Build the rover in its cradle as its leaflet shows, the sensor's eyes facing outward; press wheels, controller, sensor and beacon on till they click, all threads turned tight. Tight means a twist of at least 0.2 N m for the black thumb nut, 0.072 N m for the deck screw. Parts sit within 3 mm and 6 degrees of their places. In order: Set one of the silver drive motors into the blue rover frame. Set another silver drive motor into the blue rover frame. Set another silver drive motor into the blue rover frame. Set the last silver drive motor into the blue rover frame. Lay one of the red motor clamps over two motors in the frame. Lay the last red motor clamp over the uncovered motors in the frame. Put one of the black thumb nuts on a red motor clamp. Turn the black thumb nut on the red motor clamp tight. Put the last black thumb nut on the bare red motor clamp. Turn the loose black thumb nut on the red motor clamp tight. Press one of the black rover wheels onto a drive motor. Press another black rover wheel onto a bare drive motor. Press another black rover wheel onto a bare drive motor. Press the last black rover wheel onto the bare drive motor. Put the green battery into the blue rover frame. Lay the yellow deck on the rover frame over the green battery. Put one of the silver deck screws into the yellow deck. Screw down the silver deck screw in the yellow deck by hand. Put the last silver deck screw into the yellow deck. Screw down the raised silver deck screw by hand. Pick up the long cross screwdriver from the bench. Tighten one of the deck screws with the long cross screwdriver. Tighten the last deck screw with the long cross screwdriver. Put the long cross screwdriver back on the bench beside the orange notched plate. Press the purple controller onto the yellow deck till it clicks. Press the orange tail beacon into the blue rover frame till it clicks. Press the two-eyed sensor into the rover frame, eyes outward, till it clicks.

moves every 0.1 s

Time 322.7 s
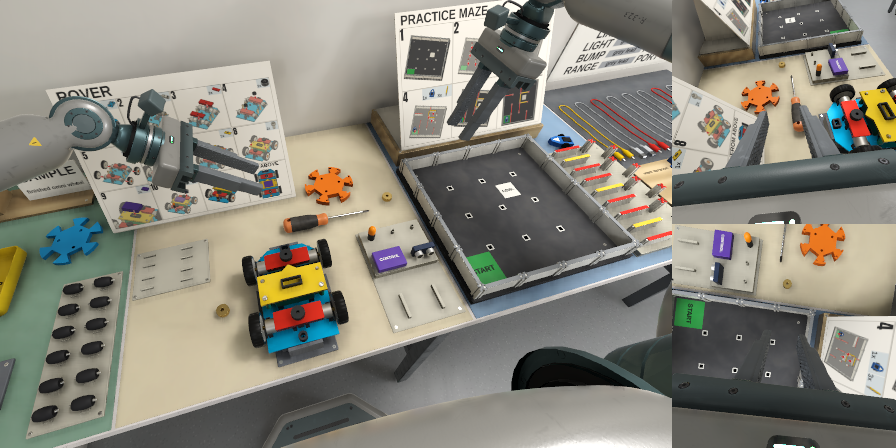C553 R567601388471595492472500596040e637543328 L465607358575562522528500404049e358563280

B442515500
B444515500
B450514499
B458511499
B470507500
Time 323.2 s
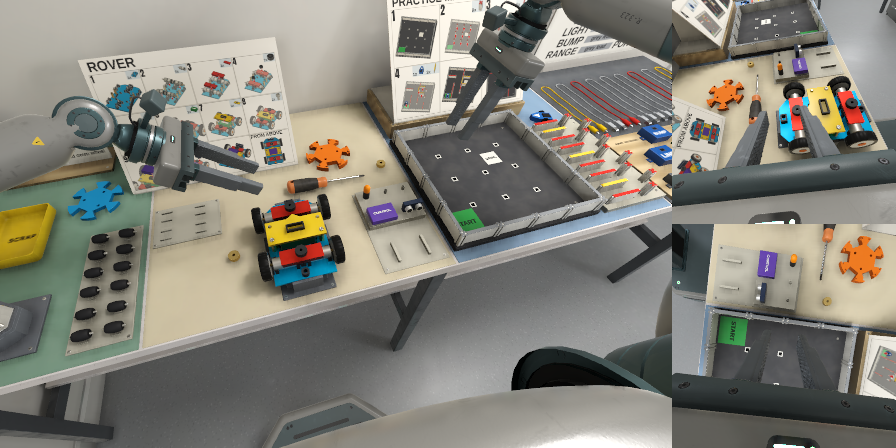C553 R567601389471595492472500596040e637544329 L465607359575562523529500404049e359563282

B485504500
R500501501
L500501502
hold
hold
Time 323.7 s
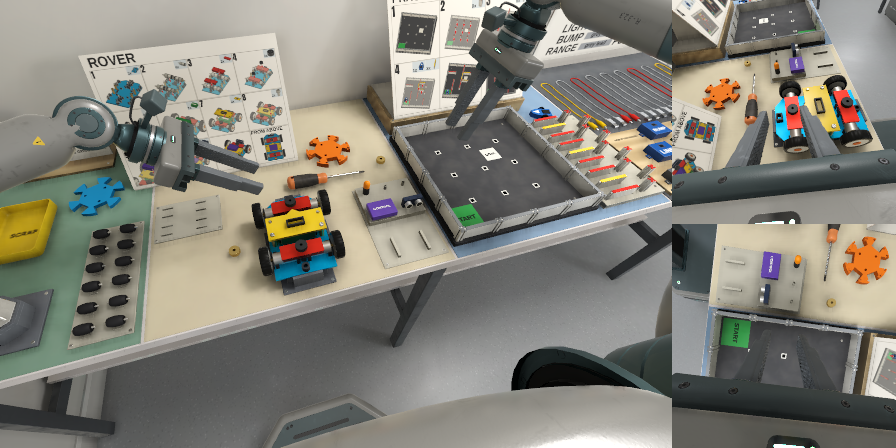C553 R567602389471595491472500596040e637544325 L465608359575562522529499404049e359563278

hold
hold
hold
hold
hold
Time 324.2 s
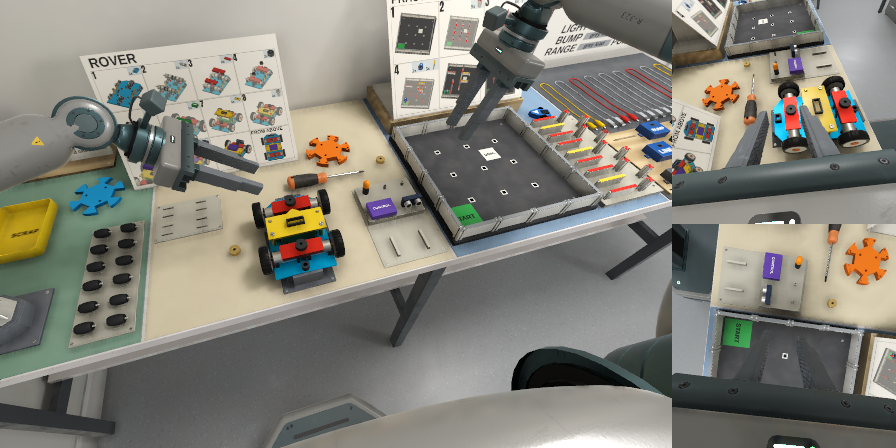C553 R567602389471595492472500596040e637544326 L465608359575562522529500404049e359563279

hold
L500499499
L502502503
L506506509
L514514519
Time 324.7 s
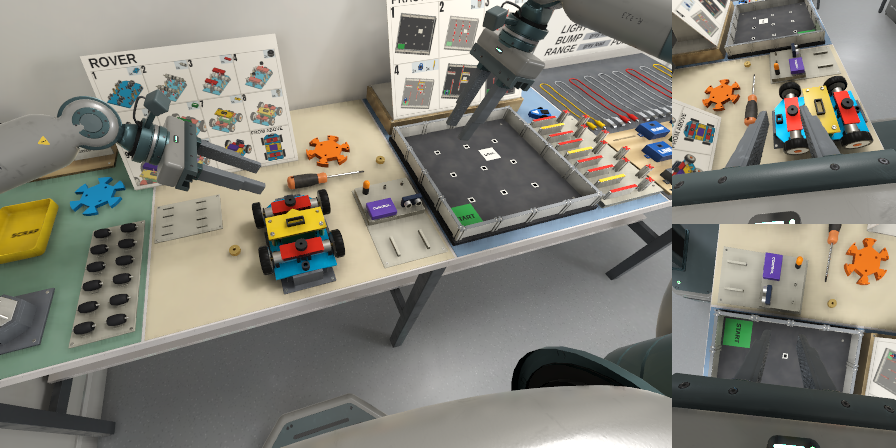C553 R567601389471595492472500596040e637544326 L466609361575562522528500404049e360564280

L520521529
L526527537
L529530542
L531532545
L531532545
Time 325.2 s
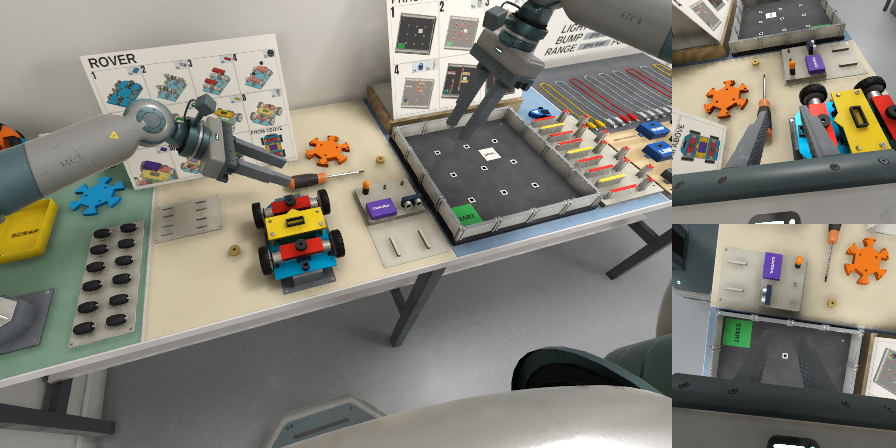C553 R567602389471595492472500596040e637544326 L477620377576562521528499404049e373571292

L530531543
L527528540
L521523531
L514516521501500501500
L507508510
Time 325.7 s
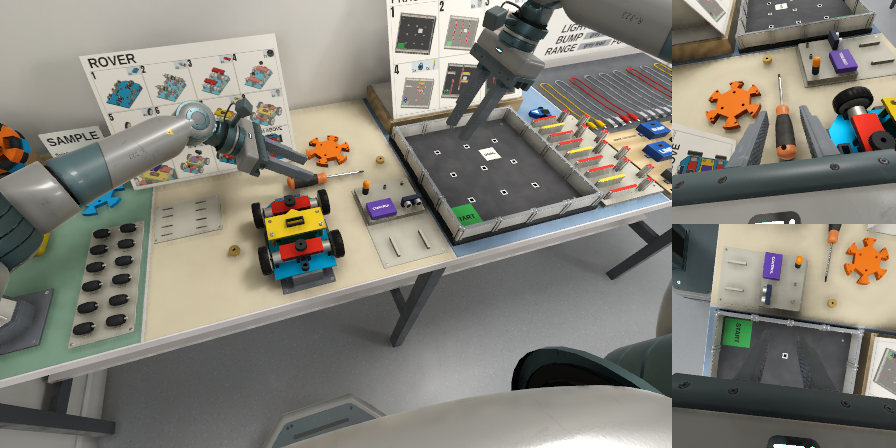C553 R567602388471595492472500596040e637544325 L486631390575562521528499404049e389579303

L503503504
hold
hold
hold
L499501499
L498505499
